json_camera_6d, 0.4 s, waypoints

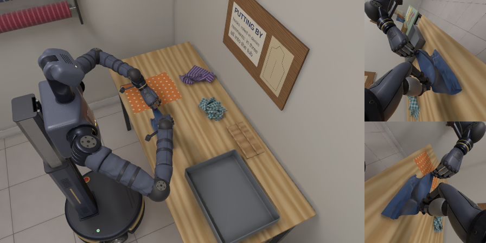R -79 42 1569, 31 43 85, -46 -72 52, 0, tips 15 40 126, 22 50 126, 4 47 125, -12 47 122, -28 49 109. L -160 -82 1662, 32 44 84, -46 -71 54, 0, tips 14 -40 125, 23 -48 125, 7 -49 126, -12 -47 122, -28 -49 109. Base. Camera 1414, 1 -61 -79
{"right": {"position": [-0.079, 0.042, 1.569], "rotation": [-0.833, 0.553, 0.022, -0.462, -0.716, 0.523], "gripper": 0.000, "thumb": [0.015, 0.040, 0.126], "index": [0.022, 0.050, 0.126], "middle": [0.004, 0.047, 0.125], "ring": [-0.012, 0.047, 0.122], "little": [-0.028, 0.049, 0.109]}, "left": {"position": [-0.160, -0.082, 1.662], "rotation": [-0.831, 0.556, 0.024, -0.456, -0.705, 0.543], "gripper": 0.000, "thumb": [0.014, -0.040, 0.125], "index": [0.023, -0.048, 0.125], "middle": [0.007, -0.049, 0.126], "ring": [-0.012, -0.047, 0.122], "little": [-0.028, -0.049, 0.109]}, "base": [0.000, 0.000, 0.000]}

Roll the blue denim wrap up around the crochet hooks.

{"right": {"position": [-0.119, 0.063, 1.564], "rotation": [-0.807, 0.585, 0.084, -0.462, -0.713, 0.527], "gripper": 0.000, "thumb": [0.020, 0.081, 0.105], "index": [0.018, 0.028, 0.115], "middle": [0.005, 0.037, 0.120], "ring": [-0.012, 0.047, 0.122], "little": [-0.028, 0.049, 0.109]}, "left": {"position": [-0.200, -0.060, 1.657], "rotation": [-0.807, 0.584, 0.088, -0.454, -0.709, 0.539], "gripper": 0.000, "thumb": [0.020, -0.077, 0.105], "index": [0.019, -0.029, 0.115], "middle": [0.005, -0.039, 0.120], "ring": [-0.012, -0.047, 0.122], "little": [-0.028, -0.049, 0.109]}, "base": [0.000, 0.000, 0.001]}
